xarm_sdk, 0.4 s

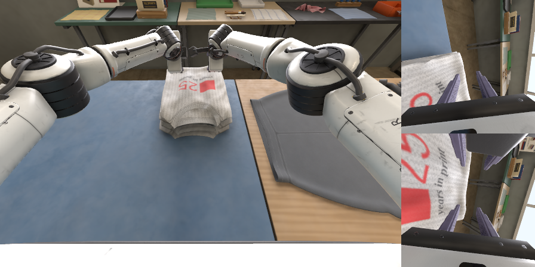R 824 -43 129, 77 8 -64, 64 2 77, 50. L 818 90 128, 77 -2 -64, 64 3 77, 50. Base. Head 0 53. Camera 144 0 484, 61 0 -80, 0 -100 0
right.set_servo_cartesian([823.8, -42.6, 128.8, 129.6, -1.9, 94.4])
right.set_gripper_position(334)
left.set_servo_cartesian([818.3, 90.2, 128.3, 129.5, 1.9, 90.0])
left.set_gripper_position(333)
base.move(0.0, 0.0, 0.0)
head.move(-0.1, 52.7)

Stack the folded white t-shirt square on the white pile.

right.set_servo_cartesian([836.1, -42.1, 149.1, 126.3, -1.8, 94.4])
left.set_servo_cartesian([830.9, 91.3, 149.3, 126.3, 1.4, 89.8])
